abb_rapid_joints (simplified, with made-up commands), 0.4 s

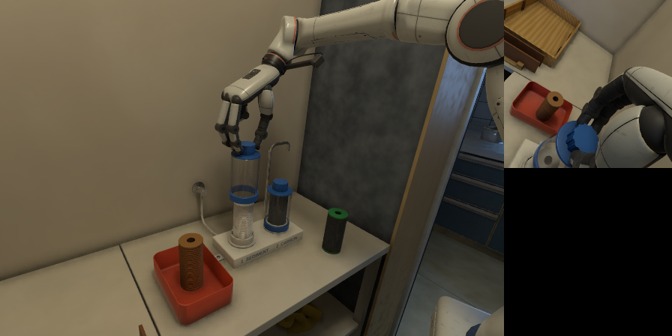R joints 20 26 70 6 101 -121, 660 -68 1124, -1 1 -100, 40 92 0, 35, tips 21 38 176, 34 95 178, 8 95 177, -15 61 79, -31 60 72. Torso joints 496. Base. Camera 271 488 1326, 51 -78 -37, -82 -57 6
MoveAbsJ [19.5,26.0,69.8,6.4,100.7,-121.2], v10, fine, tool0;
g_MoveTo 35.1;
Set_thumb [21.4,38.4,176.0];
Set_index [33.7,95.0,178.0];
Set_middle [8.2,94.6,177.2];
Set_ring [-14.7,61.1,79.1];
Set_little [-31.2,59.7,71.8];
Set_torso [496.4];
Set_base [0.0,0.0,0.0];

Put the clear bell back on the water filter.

MoveAbsJ [19.6,25.9,75.5,9.4,94.9,-122.1], v100, fine, tool0;
g_MoveTo 20.2;
Set_thumb [23.4,60.6,169.5];
Set_index [32.0,82.5,174.9];
Set_middle [7.9,83.4,173.3];
Set_ring [-15.1,61.6,78.7];
Set_little [-30.2,59.1,72.4];
Set_base [0.0,-0.2,0.0];
